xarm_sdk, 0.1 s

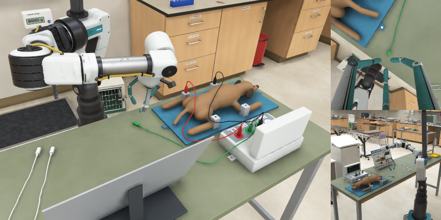R 422 -97 114, -35 9 -93, -23 -97 -1, 32, tips 0 -23 200, 19 11 200, -19 11 200. Base. Camera 987 -773 728, -45 67 -59, 82 57 3
arm.set_servo_cartesian([422.5, -96.9, 114.2, -179.4, 21.3, -13.1])
arm.set_gripper_position(157)
arm.move_thumb(0.0, -22.7, 200.0)
arm.move_index(19.4, 11.4, 199.8)
arm.move_middle(-19.4, 11.3, 199.6)
base.move(0.0, 0.0, 0.0)

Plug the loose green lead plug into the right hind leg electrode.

arm.set_servo_cartesian([404.0, -104.4, 63.4, -180.1, 28.0, -13.9])
arm.set_gripper_position(156)
arm.move_thumb(0.0, -22.5, 199.9)
arm.move_index(19.3, 11.2, 200.0)
arm.move_middle(-19.5, 11.3, 200.1)
base.move(0.0, 0.1, 0.0)
